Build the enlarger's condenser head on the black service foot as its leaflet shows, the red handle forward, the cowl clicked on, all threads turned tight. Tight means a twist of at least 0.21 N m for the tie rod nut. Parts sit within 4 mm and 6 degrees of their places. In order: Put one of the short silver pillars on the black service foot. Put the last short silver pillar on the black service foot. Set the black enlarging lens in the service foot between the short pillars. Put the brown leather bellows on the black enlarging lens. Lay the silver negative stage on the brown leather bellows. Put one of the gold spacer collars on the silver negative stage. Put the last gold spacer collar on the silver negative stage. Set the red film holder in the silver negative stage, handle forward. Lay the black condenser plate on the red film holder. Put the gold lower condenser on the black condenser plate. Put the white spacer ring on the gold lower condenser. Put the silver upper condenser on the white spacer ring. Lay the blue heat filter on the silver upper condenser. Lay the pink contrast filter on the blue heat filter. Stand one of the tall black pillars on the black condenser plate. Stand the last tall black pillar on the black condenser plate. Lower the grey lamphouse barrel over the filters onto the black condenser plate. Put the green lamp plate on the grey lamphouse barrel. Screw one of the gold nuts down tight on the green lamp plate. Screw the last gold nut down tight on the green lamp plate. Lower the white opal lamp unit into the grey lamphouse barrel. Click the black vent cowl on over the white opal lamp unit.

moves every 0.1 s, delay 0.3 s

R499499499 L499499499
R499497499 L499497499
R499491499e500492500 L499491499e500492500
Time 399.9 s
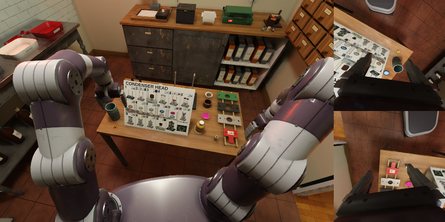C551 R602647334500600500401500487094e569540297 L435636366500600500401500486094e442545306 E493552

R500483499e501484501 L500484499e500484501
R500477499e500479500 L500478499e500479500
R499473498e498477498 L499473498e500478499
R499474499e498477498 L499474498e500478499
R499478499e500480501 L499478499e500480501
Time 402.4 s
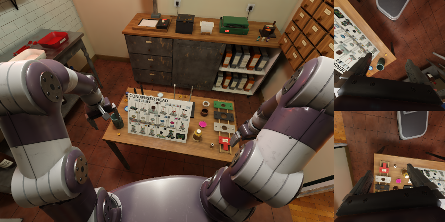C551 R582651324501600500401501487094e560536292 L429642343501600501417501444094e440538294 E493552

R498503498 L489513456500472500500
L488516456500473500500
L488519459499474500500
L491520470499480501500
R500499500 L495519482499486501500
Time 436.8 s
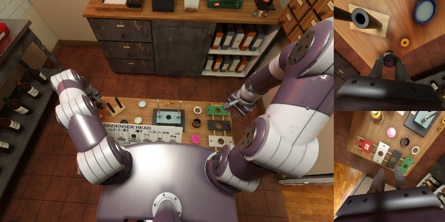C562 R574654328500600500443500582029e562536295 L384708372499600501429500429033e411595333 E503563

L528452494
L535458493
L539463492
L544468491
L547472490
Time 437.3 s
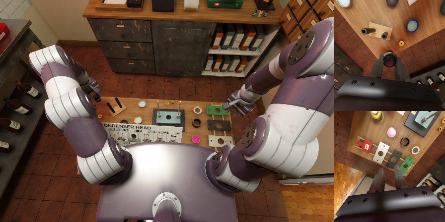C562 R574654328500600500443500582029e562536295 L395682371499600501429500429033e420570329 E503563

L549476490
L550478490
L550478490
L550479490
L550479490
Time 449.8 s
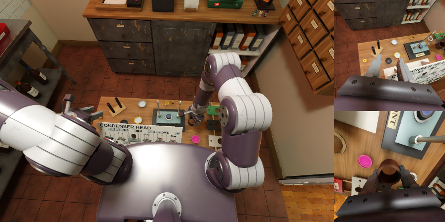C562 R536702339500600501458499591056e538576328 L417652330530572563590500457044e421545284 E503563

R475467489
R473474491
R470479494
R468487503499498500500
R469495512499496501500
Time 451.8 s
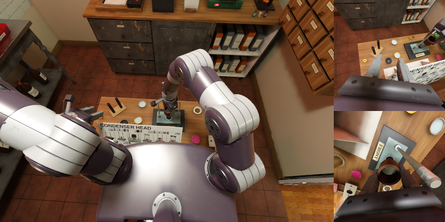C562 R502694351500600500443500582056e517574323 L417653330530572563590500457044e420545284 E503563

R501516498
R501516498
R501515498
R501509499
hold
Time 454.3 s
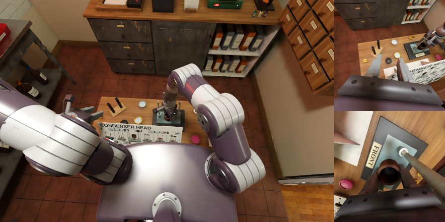C562 R502713352500600499443500582056e515591329 L417653331530572563590500457044e420546284 E503563

hold
hold
hold
hold
R500485499
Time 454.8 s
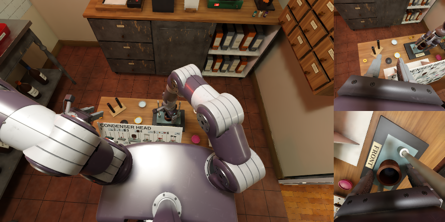C562 R502714351500600499442501582089e515592328 L417653330530572563590500457044e420546284 E503563

R500469500
R501456499
R502449498
R501446498
R502446498
R505446494
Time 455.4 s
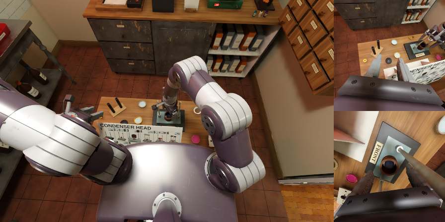C562 R502696351500600500442500582089e517576324 L417653330530572563590500457044e420546284 E503563

R509449489
R517459478
R525471468
R530490462
R531508460
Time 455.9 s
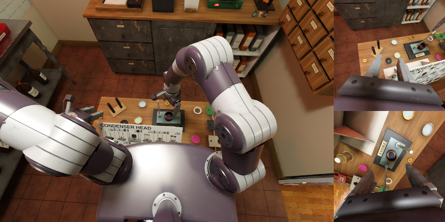C562 R506669346499600500442500582089e524554312 L417653330530572563590500457044e420546284 E503563

R532519461499501500500
R533524463499502500500
R535526468499506499500
R537526471500509499500
R539526475500512500500
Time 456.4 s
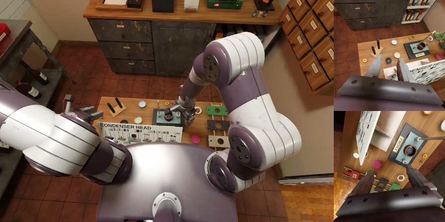C562 R521672328499600500443500582089e531549306 L417653331530572563590500457044e420546284 E503563

R542526480500513500500
R545527484500514501500
R546526488500515500500
R548525495501515499500
R548525498501515499500
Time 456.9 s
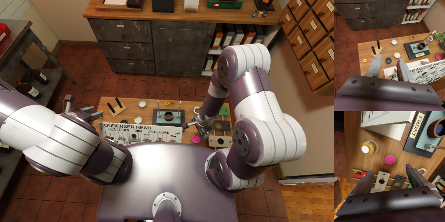C562 R542687315499600499460500592089e542558313 L417653331530572563590500457044e420546284 E503563

R548526500500514498500
R547527501500514498500
R544529501500513499500
R539530501500512499500
R528528501500509498500
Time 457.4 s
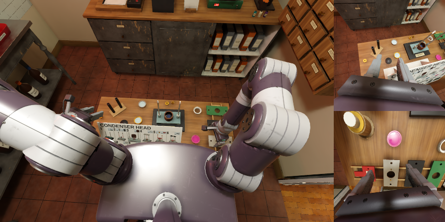C562 R570703313498600500490500599089e573576316 L416653331530572563590500457044e420546284 E503563

R516523501501506498500
R507512501
R502503500500501499500
Re475502467
Re474503467
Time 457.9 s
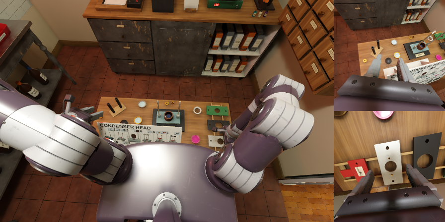C562 R582716314499600500504500600089e584589315 L416653330530572563590500457044e419546284 E503563

Re476502467
Re475503467
R500500500
Re476503467
R500500500
Re476502466
Re476503467
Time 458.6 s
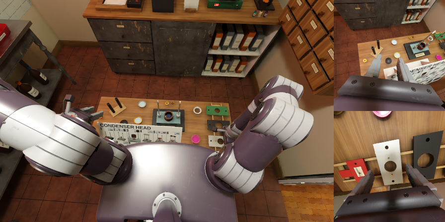C562 R583717314500600500505500600089e585590315 L416653331530572563590500457044e420546284 E503563

Re476502466
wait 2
R500510501500501500500
R499519501
R499521501501501500500
R500519500
R500511499
hold
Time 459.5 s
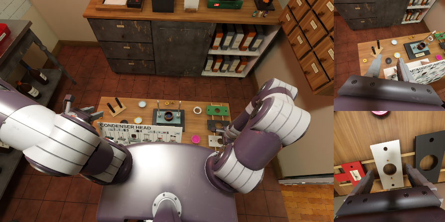C562 R582722314500600500506500600089e585594316 L416653331530572563590500457044e420546284 E503563

hold
hold
hold
R500499500
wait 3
R499499499500500500460
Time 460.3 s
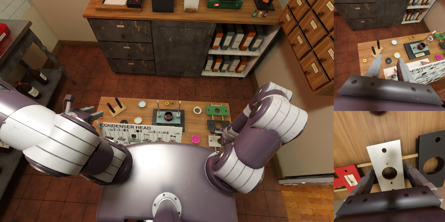C562 R582726315500600501506499600089e585600317 L416653331530572563590500457044e420546284 E503563

R499499499500500500460
R500499500500500500460
R501499500500500500490
R500493499500500500490
R500482499500500500490
R499469500
R498458500
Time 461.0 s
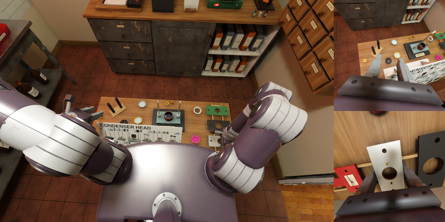C562 R582726315500600501506499600071e585598317 L416653331530572563590500457044e420546284 E503563

R496452501
R493451503
R488452505
R483453508499499500500
R478457510
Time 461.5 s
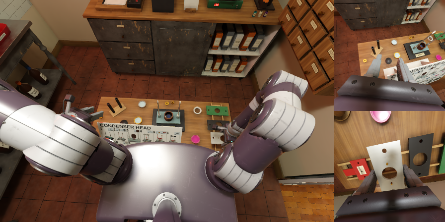C562 R581706315500600501506499600071e580576313 L416653331530572563590500457044e420546284 E503563

R474460512
R471465513
R471471514
R471475515
R471479515500499501500
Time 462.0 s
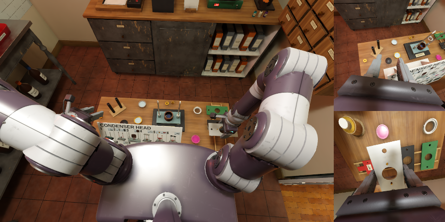C562 R570682321501600501505499600071e564555308 L417653331529572563590500457044e420546284 E503563

R469481514
R467481515
R464479517
R461477519
R459476520
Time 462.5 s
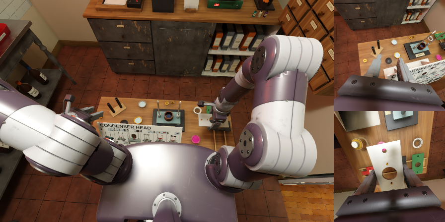C562 R555671327501600500505500600071e553548304 L417653331529572563590500457044e420546284 E503563

R458476521
R458477521
R458479520500499502500
R458483521
R458489521
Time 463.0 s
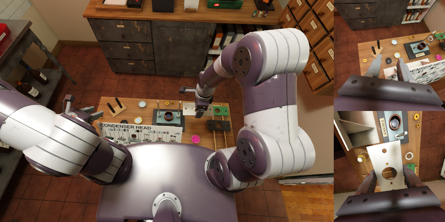C562 R532658339501600500504500600071e539542301 L417653331529572563590500457044e420546284 E503563

R460502520
R467515517
R480521510
R492519503
R499511500
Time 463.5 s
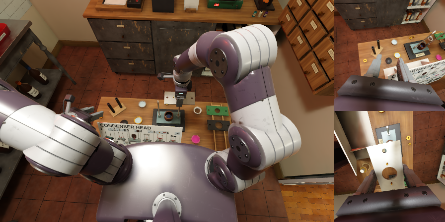C562 R511653349500600500504500600071e531545305 L417653331529572563590500457044e420546284 E503563

hold
hold
hold
R492502500
R486505500
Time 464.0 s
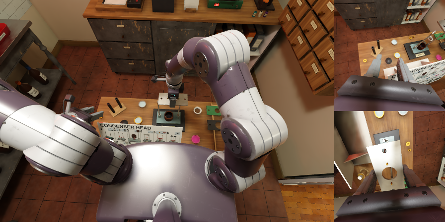C562 R506661351499600500504500600071e526551310 L417653330530572563590500457044e420545284 E503563

R488505500
R494505499
R498506499
R501507499
R501507499
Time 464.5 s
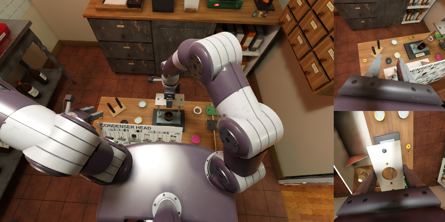C562 R501663351500600500504500600071e524553311 L417653330530572563590500457044e420546284 E503563

R501506499
R501503499
hold
hold
hold
